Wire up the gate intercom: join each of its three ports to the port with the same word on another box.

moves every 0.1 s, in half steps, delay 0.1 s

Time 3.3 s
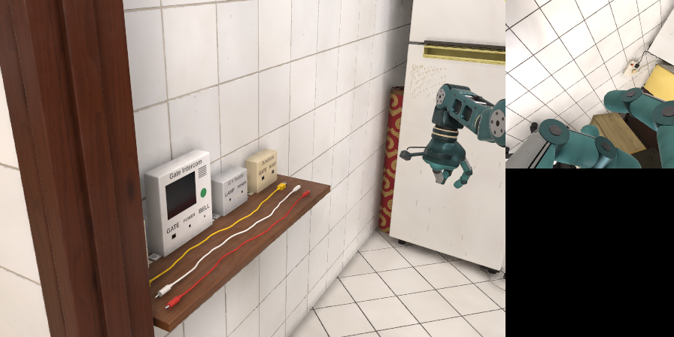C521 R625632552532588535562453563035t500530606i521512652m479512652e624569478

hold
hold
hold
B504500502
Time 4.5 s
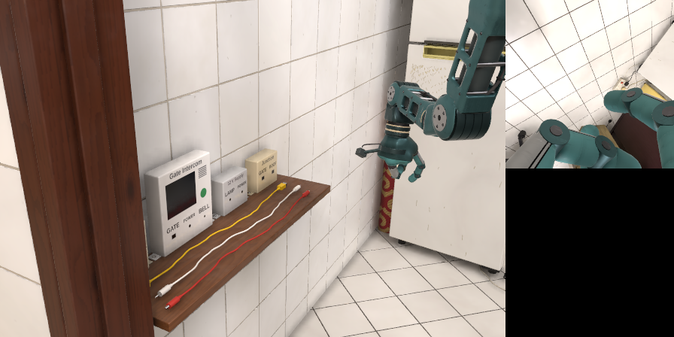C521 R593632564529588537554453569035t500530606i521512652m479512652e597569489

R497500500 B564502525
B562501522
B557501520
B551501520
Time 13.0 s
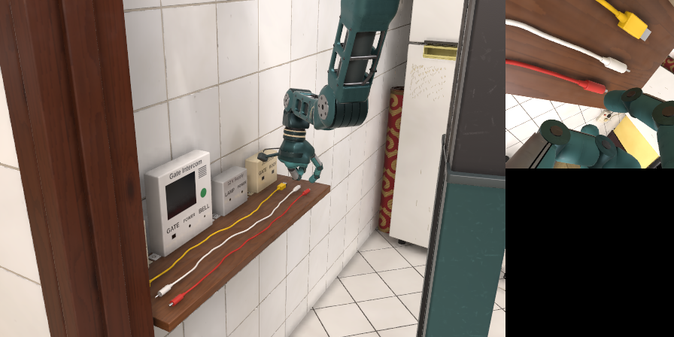C521 R533640579524588540546453576035t500530606i521512652m480512652e545568507

R502524514500504500500
R502534517499504499500
R502540514499504499500
R500536508
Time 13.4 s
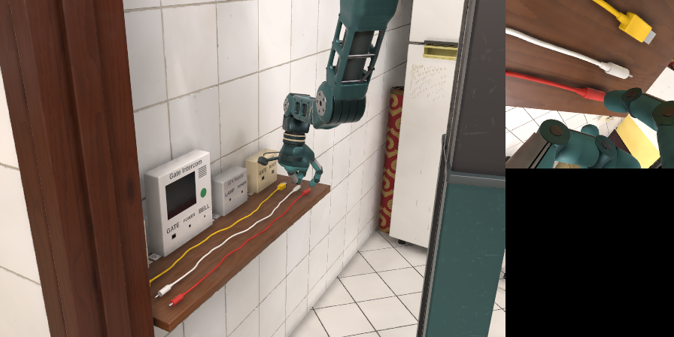C521 R533645582525588539547453575034t500530607i521512652m480512652e544566512

R498526504
R497514500
hold
hold
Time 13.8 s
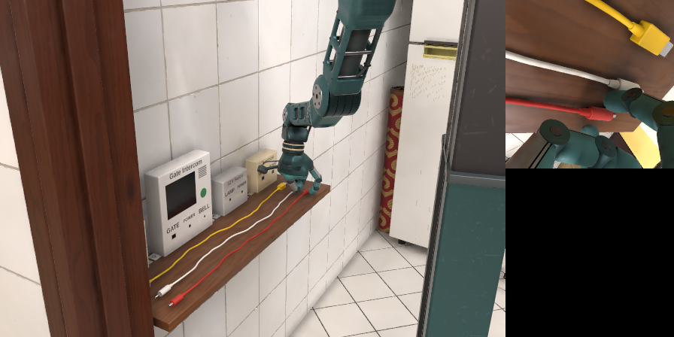C521 R533651583526588539548453574035t500530606i521512652m480512652e543564516

hold
hold
hold
hold
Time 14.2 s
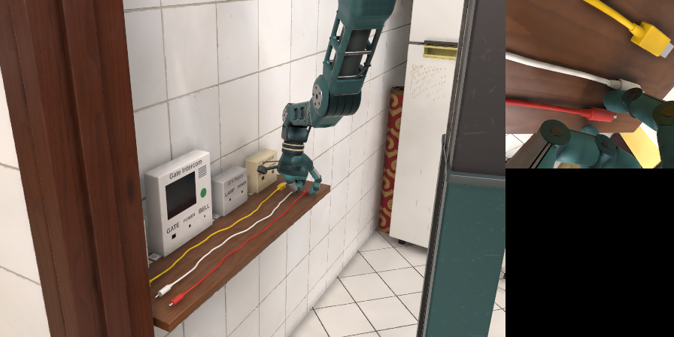C521 R533651583526588539548453574034t500530607i521512652m480512652e543564516

hold
Ri487492498m514492497
R500498500i480489490m519489490
Ri480488489m520489489
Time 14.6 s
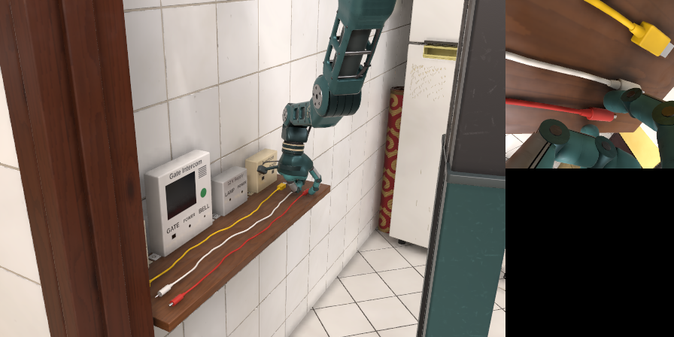C521 R533651583526588539548453574032t500530606i519511652m482511652e543564516

Ri481489486m519489486
Ri481489486m519489486
Ri482490485m518490485
Ri483490486m517490486
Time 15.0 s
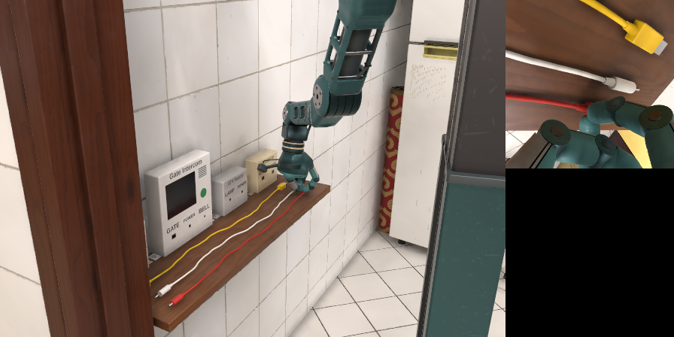C521 R533650583526588540548453574012t500530607i506503646m494503646e543564516

Ri485491489m516491489
Rt500500498i486492491m514492491
Rt500499499i487493492m513492492
hold
